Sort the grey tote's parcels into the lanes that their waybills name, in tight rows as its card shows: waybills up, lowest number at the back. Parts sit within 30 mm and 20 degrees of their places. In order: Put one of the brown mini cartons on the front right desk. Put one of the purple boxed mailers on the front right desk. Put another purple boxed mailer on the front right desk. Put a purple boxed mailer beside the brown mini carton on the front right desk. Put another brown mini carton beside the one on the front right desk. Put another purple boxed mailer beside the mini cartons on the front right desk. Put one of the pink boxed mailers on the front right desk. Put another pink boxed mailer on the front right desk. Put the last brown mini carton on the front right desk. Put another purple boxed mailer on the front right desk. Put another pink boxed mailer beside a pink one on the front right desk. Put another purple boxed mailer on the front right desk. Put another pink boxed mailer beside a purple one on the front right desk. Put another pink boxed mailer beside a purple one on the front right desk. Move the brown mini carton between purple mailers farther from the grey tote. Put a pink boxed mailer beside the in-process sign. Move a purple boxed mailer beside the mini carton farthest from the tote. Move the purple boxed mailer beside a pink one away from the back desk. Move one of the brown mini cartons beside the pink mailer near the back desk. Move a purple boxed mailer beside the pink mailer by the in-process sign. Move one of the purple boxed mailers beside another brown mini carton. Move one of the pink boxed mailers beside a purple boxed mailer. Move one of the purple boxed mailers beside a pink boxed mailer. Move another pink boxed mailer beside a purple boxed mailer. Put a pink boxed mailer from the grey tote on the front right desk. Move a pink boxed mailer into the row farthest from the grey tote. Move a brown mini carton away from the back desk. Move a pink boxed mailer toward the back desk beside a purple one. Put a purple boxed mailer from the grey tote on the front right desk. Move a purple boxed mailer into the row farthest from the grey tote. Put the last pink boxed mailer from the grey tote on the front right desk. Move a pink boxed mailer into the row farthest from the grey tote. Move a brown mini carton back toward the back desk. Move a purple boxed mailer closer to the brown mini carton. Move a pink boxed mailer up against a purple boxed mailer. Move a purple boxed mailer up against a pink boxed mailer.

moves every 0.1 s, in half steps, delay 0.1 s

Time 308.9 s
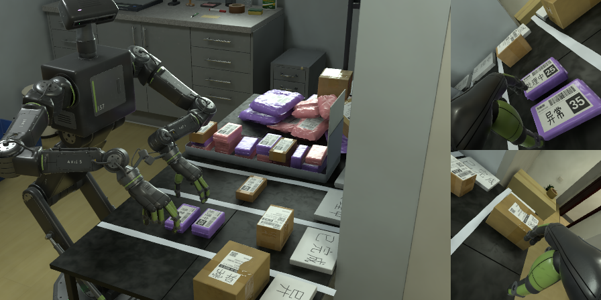C526 R452722576506600497590493456084t515497625i523596625m506596625r490540566l479539559e350671588 L471745664507600497410507544085t515503624i523404625m506403625r490458563l479461557e477701748

L563482592500498500500t500499500r500500502l500500502e528470603
L563482592
L563480592r500501501
L563482594r500501501
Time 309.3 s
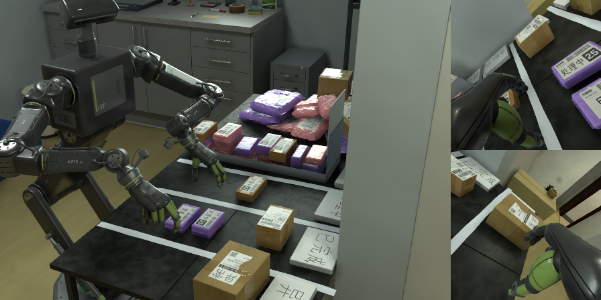C526 R452722576506600497590493456084t515497625i523596625m506596625r490540566l479539559e350671588 L485742684506600497410507543084t515502624i523404625m506404625r490458565l478461559e481694771

L565484594e496454604
L565486594r500501501e489450600
L565486592e481450597
L563486592e473452590
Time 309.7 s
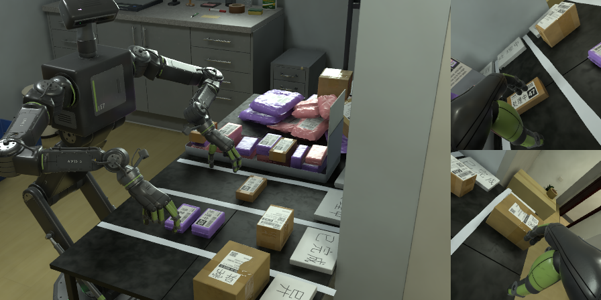C526 R452722576506600497590493456084t515497625i523596625m506596625r490540566l479539559e350672588 L499739704506600497410507543084t515502624i523404625m506404625r490460566l478461559e479684793

L565488594e467452582
L565490594
L565490594501498498500
L563490594
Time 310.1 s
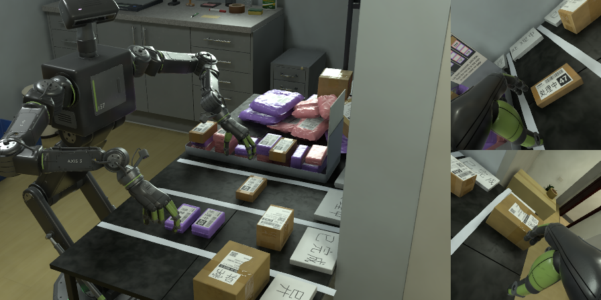C526 R452722576506600497590493456084t515497625i523596625m506596625r490540566l479539559e350671588 L513737724506600497410507542084t515502624i523404625m506404625r490460566l479461559e471674810

L563490592
L565494592
L563498594
L563502594
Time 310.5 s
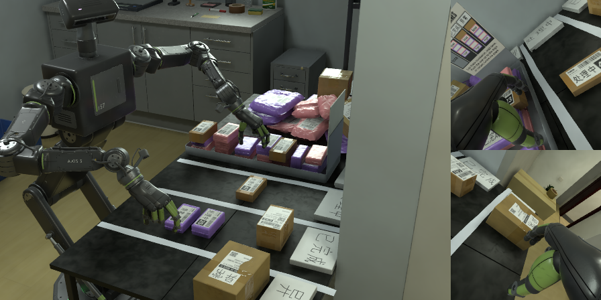C526 R452722576506600497590493456084t515497625i523596625m506596625r490540566l479539559e350671588 L527736744506600497410507542084t515502624i523404625m506404625r490460566l479461559e464667819

L562504591
L554506578
L542506563
L522502535
